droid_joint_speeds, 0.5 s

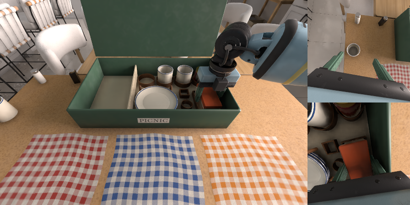R joints 130 38 -90 94 -88 91 56, 572 -197 47, 1 0 -100, -1 -100 0, 60. L joints 151 91 -90 103 -85 86 3, 486 533 183, 46 -10 -88, -18 -98 2, 88. Torso joints 244. Base. Head 0 48. Camera 242 0 391, 67 0 -74, 0 -100 0

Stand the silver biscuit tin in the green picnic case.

[0.00, -0.01, 0.00, 0.00, 0.00, 0.00, 0.00, 0.36, 0.00, 0.00, 0.00, 0.00, 0.00, 0.00, 0.00, 0.20, 0.000, 0.000, 0.000, 0.000, 0.00, 0.00]
